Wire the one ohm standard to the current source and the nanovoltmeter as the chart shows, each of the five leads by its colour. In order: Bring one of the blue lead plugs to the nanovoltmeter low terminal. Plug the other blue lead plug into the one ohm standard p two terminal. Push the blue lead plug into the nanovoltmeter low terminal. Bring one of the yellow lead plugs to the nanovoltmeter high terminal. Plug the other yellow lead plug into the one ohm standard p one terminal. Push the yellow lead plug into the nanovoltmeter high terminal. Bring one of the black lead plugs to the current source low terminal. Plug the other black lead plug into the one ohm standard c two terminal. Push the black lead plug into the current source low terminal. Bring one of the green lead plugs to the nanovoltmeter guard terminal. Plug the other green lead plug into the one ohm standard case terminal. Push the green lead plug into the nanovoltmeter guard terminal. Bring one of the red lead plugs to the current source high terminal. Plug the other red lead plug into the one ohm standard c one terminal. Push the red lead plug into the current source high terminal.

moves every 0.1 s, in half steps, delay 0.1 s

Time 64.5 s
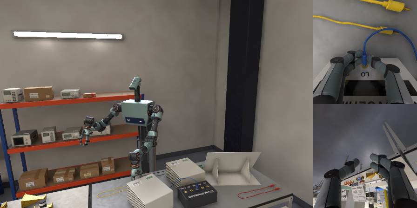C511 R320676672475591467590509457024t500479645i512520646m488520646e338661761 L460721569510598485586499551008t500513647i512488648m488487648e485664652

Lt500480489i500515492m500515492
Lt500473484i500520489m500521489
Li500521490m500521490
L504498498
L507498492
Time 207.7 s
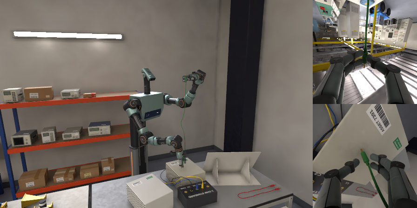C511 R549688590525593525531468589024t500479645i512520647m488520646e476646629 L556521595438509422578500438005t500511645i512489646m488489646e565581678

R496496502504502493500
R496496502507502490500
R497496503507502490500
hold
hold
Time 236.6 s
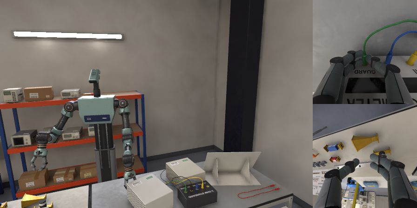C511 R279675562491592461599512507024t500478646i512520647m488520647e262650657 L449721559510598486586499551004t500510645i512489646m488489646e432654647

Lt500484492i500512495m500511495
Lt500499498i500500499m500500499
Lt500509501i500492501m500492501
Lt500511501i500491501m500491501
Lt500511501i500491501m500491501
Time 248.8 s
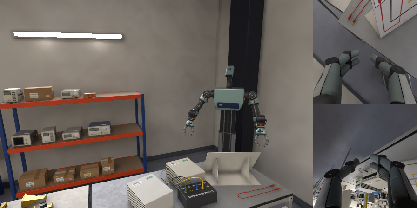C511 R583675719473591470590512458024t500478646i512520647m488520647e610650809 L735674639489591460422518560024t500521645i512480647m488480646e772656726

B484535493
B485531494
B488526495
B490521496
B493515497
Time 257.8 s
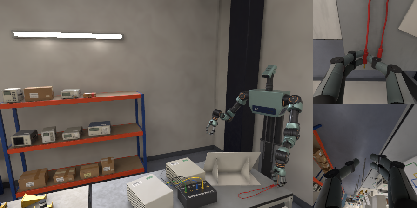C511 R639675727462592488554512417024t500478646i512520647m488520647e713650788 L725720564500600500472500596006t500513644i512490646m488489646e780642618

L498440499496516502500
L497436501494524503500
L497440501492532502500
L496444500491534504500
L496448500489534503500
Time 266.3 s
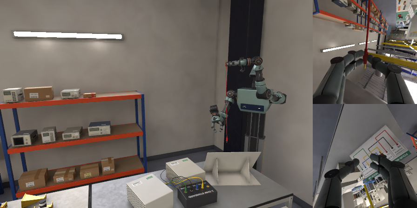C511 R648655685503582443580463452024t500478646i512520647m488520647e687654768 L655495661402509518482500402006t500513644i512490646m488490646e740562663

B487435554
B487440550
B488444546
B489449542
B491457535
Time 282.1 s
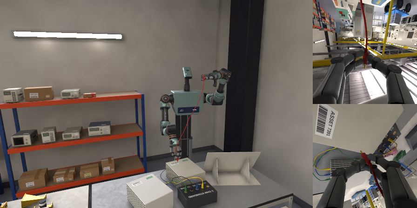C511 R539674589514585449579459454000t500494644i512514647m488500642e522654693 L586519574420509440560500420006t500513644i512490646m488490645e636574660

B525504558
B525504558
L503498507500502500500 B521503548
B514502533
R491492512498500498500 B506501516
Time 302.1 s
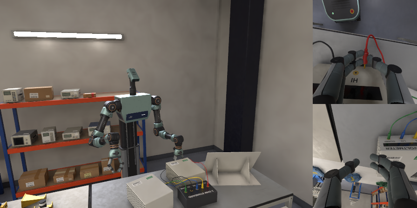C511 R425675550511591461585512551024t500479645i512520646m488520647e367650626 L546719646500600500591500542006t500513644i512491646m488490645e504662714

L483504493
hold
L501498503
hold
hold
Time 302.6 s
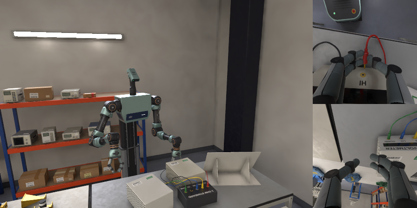C511 R425675550511591461585512551024t500479645i512520646m488520647e367650626 L542720644500600501591500542006t500513644i512491646m488490645e499662711

hold
hold
hold
L503500490
L505500482502500501500
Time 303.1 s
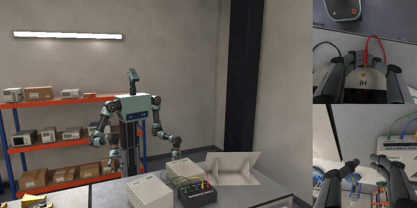C511 R425675550511591461585512551024t500479645i512520646m488520647e367650626 L542720644500600501591500542006t500513644i512491646m488490645e499662711

L506500481
L507500483
L506500489
L504498493
L504498493
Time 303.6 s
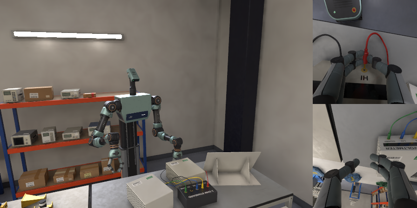C511 R425675550511591461585512551024t500479645i512520646m488520647e367650626 L544721639499600502591500542006t500513644i512491646m488490645e502661706

L504498493
L504500493
L504500493
hold
hold
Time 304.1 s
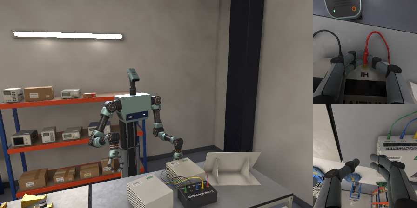C511 R425675550511591461585512551024t500479645i512520646m488520647e367650626 L545721637499600502591500542006t500513644i512491646m488490645e503660704

hold
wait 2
L502500501
hold
hold
L502498496
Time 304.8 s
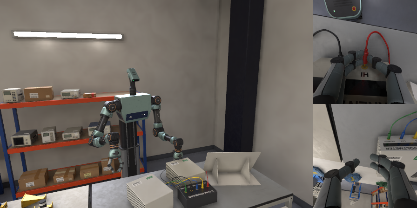C511 R425675550511591461585512551024t500479645i512520646m488520647e367650626 L545721637499600501591500542006t500513644i512491646m488490645e503660704

L504500493
L505500491496500500500
L506500489492500498500
hold
L502498496
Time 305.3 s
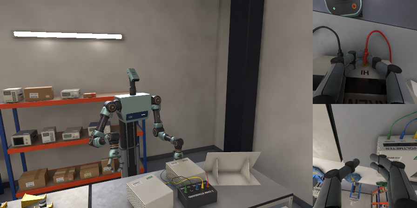C511 R425675550511591461585512551024t500479645i512520646m488520647e367650626 L545721636500600499591501542006t500513644i512491646m488490645e503660703

L502498496498500499500
hold
L502500501500500500500
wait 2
L500498500
Lt500482492i500518491m500516493
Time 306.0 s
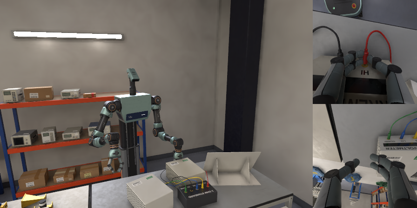C511 R425675550511591461585512551024t500479645i512520646m488520647e367650626 L545721636500600499591500542006t500513644i512491646m488490645e503660704

Lt500492497i500508497m500507497
L501500498t500501500i500499500m500499500
Lt500502500i500498500m500498500
Lt500502500i500497500m500497500
Lt500503500i500496500m500497500
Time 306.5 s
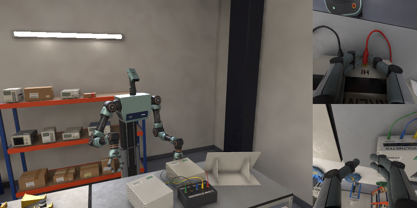C511 R425675550511591461585512551024t500479645i512520646m488520647e367650626 L545721635500600499591500542010t500516645i512489646m488488646e503660703

L501498503i500497500m500497500
Lm500497500
Lt500499500
L497498505492504498500m500498500
L497500510485508494500
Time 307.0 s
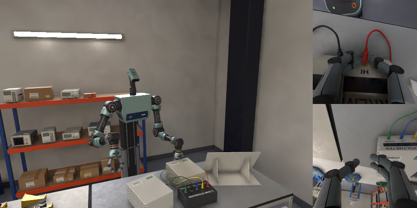C511 R425675550511591461585512551024t500479645i512520646m488520647e367650626 L546721635500600498591501541015t500518645i512486646m488485646e503660704

L498500512482510490500t500500499i500498500
L498500512481510489500t500502500i500497500m500498500
L498500508486508492500m500498501
Li500498501
L500498500
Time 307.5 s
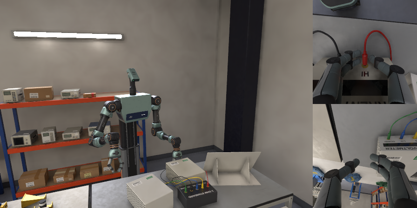C511 R425675550511591461585512551024t500479645i512520646m488520647e367650626 L545721637507598484594499534018t500518645i512483646m488482646e498662713

Li500499500
L499498502t500499501i500503500m500502500
Lt500496501i500505500m500505500
Lt500496500
Lt500494500i500505500m500505500
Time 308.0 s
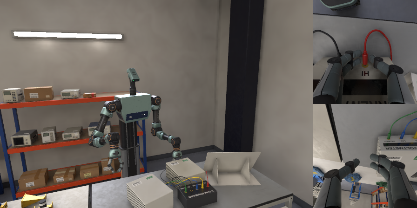C511 R425675550511591461585512551024t500479645i512520646m488520647e367650626 L545721637507598484594499534015t500517646i512485647m488484647e498662714

Lt500494500i500505500m500505500
Lt500499500i500506500m500505500
Lt500498499i500502499m500501500
Lt500490495i500507496m500506497
Lt500479490i500513493m500513494
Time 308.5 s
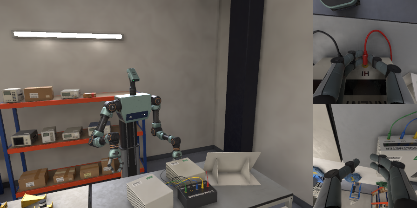C511 R425675550511591461585512551024t500479645i512520646m488520647e367650626 L545721637507598484594499534009t500515646i512488647m488488647e498662714

Lt500472485i500520490m500519490
Lt500474486
L502498496m500519491
L504498489i500520491
L506496485
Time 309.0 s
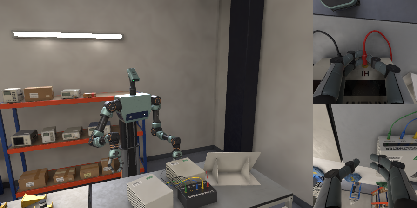C511 R425675550511591461585512551024t500479645i512520646m488520647e367650626 L545721637507599484594499534005t500511645i512489646m488489646e498662713

L509496480
L511496476
L512494474
L512494474
hold
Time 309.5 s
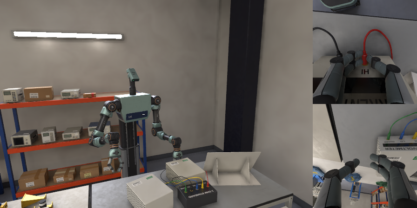C511 R425675551511591461585512551024t500479645i512520646m488520647e367650626 L546721635506599485594499534005t500511645i512489646m488489646e500661711

hold
L504496489
L502498496
L499498502
L496498507
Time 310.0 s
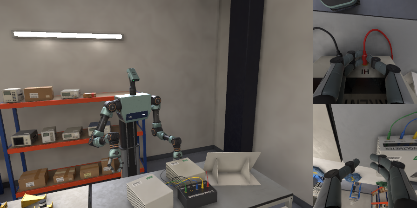C511 R425675550511591461585512551024t500479645i512520646m488520647e367650626 L546721635506599484594499534005t500511645i512489646m488489646e500662711

hold
hold
L497498505
hold
Lt500481490i500515493m500514493
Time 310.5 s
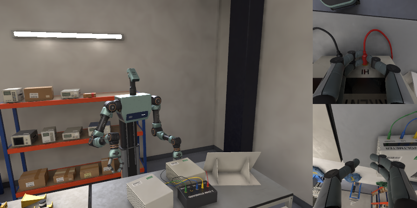C511 R425675550511591461585512551024t500479645i512520646m488520647e367650626 L546721636507598484594499534005t500511645i512489646m488489646e499662712

Lt500493497i500505498m500505498
Lt500501500i500499500m500499500
Lt500502500i500498500m500498500
Lt500503500i500497500m500497500
Lt500503500i500496500m500496500
Lt500512500i500488500m500488500
Lt500519500i500481500m500481500
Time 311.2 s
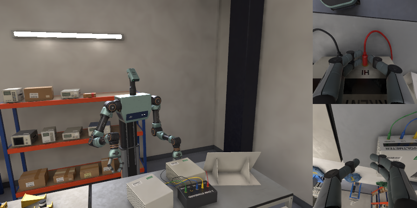C511 R425675550511591461585512551024t500479645i512520646m488520647e367650626 L545721636507598484594499534013t500516646i512486647m488486646e499662713

Lt500516500
hold
hold
hold
hold
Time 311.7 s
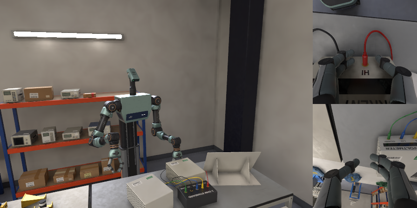C511 R425675550511591461585512551024t500479645i512520646m488520647e367650626 L545721636507598484594499534050t500534646i512467647m488467646e499662713

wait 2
L500494504
L499484506
L496460511
L492436518
L491422520
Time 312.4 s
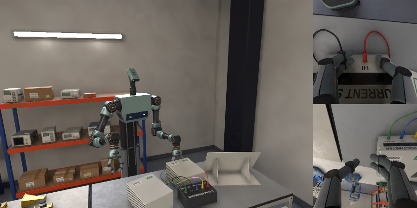C511 R425675550511591461585512551024t500479645i512520646m488520647e367650626 L545715637507598484594499534050t500534646i512467647m488467646e498662714

L492414523498500499500
L494408524490502497500
L496398523482504492500
L500396516474502490500
L501398510470498488500
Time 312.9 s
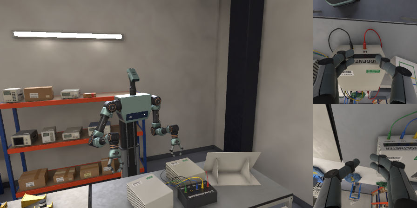C511 R425675550511591461585512551024t500479645i512520646m488520647e367650626 L543690642511596474595498533050t500534646i512467647m488467646e497662720

L502414505479498493500
L501436503
L502462501
L500486500500500500500
hold
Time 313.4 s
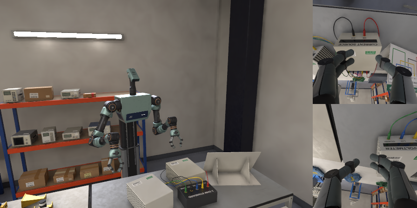C511 R425675550511591461585512551024t500479645i512520646m488520647e367650626 L544673643515592463594498534050t500534646i512467647m488467646e501662724

hold
L500498504
hold
hold
hold
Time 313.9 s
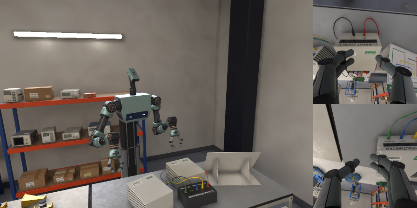C511 R425675550511591461585512551024t500479645i512520646m488520647e367650626 L544673643515591463594498534050t500534646i512467647m488467646e501662724

hold
hold
hold
hold
hold
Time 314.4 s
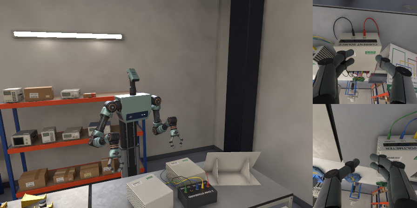C511 R425675550511591461585512551024t500479645i512520646m488520647e367650626 L544673643515591463594498534050t500534646i512467647m488467646e501662724

hold
hold
hold
hold
hold
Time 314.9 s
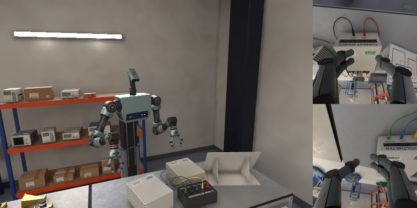C511 R425675550511591461585512551024t500479645i512520646m488520647e367650626 L544673643515592463594498534050t500534646i512467647m488467646e501662724

done
